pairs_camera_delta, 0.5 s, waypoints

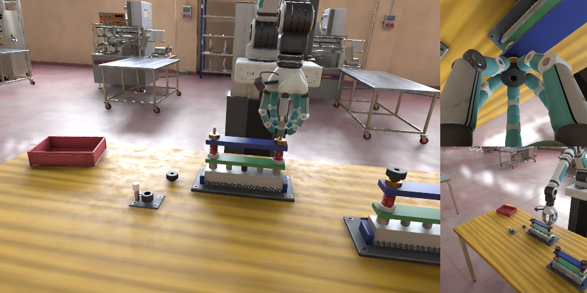R 155 -48 762, -5 93 36, 24 -34 91, 28, tips 0 -22 146, 20 -7 147, 13 17 147, -13 18 147, -21 -7 146. Camera 411, 4 -93 -37

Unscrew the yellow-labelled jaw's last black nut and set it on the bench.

position x=+4 y=-22 z=-8 rotation rx=+0.0 ry=+0.9 rz=+0.4 grip=-15 thumb thumb_x=+0 thumb_y=+9 thumb_z=-5 index index_x=-15 index_y=+6 index_z=-8 middle middle_x=-9 middle_y=-12 middle_z=-8 ring ring_x=+10 ring_y=-12 ring_z=-8 little little_x=+14 little_y=+4 little_z=-7
